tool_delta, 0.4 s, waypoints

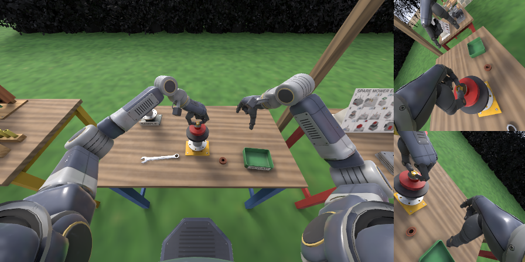R 208 408 413, 0 100 0, -34 0 94, 63, tips 15 -7 124, 15 100 125, 6 43 74, -10 40 66, -21 40 59. L 4 461 425, 0 100 0, -99 0 -17, 6, tips 18 -32 107, 18 -60 108, 6 -45 63, -10 -43 56, -22 -42 51. Base. Head 0 50. Camera 1474, 0 77 64, 100 0 0

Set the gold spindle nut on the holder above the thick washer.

R500500499500500500499t500500500i500500500m500500500r500500500l500500500 L500500500500500500508t500507500i499493500m500501501r500501500l501501501 B500500500 E503499
